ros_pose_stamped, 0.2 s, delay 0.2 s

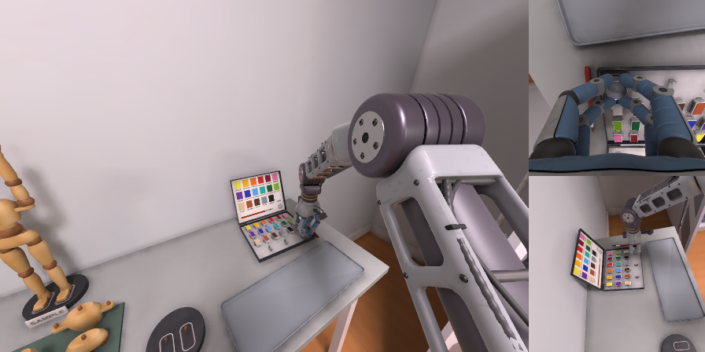R 923 239 34, 1 0 -100, -72 70 -1, 6, tips 19 -11 145, 18 11 145, -18 9 145, -18 -10 145. Base. Head 18 24. Camera 337 219 521, 87 29 -40, 31 -95 0
pose: {position: {x: 0.9233, y: 0.2389, z: 0.0342}, orientation: {x: -0.388, y: 0.921, z: -0.002, w: 0.003}}
gripper: {position: 0.0058}
thumb: {thumb_x: 0.0185, thumb_y: -0.0112, thumb_z: 0.1446}
index: {index_x: 0.0184, index_y: 0.0106, index_z: 0.1446}
middle: {middle_x: -0.0184, middle_y: 0.0092, middle_z: 0.1450}
ring: {ring_x: -0.0184, ring_y: -0.0097, ring_z: 0.1449}
base: {forward: 0.0000, left: 0.0000, turn_left: 0.000}
head: {pan: 0.318, tilt: 0.413}

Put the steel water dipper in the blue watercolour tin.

pose: {position: {x: 0.9240, y: 0.2392, z: 0.0285}, orientation: {x: -0.388, y: 0.922, z: -0.002, w: 0.003}}
gripper: {position: 0.0000}
thumb: {thumb_x: 0.0177, thumb_y: -0.0013, thumb_z: 0.1407}
index: {index_x: 0.0214, index_y: -0.0031, index_z: 0.1384}
middle: {middle_x: -0.0154, middle_y: -0.0049, middle_z: 0.1388}
ring: {ring_x: -0.0154, ring_y: 0.0031, ring_z: 0.1392}
